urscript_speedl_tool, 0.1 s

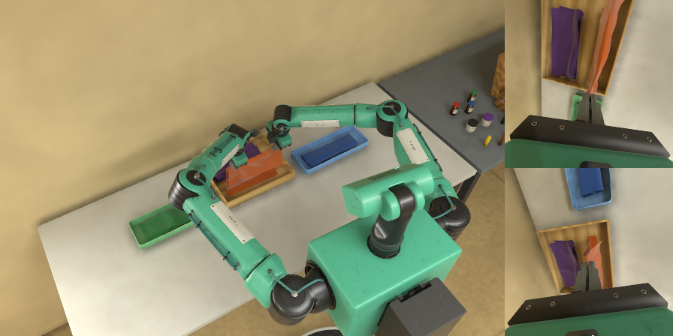R 61 1358 1242, -11 97 21, 50 23 -84, 2. L -104 1354 1149, -12 97 21, 49 24 -84, 2. Base. Camera 1566, -2 77 64, 100 2 0

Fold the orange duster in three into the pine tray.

speedl(in_tool([-0.004, 0.007, -0.064, -0.06, -0.01, 0.00]), a=5) # right
rq_move(255) # right
speedl(in_tool([-0.003, 0.005, -0.067, -0.12, -0.09, -0.06]), a=5) # left
rq_move(255) # left
set_base([0.000, 0.000, 0.00])
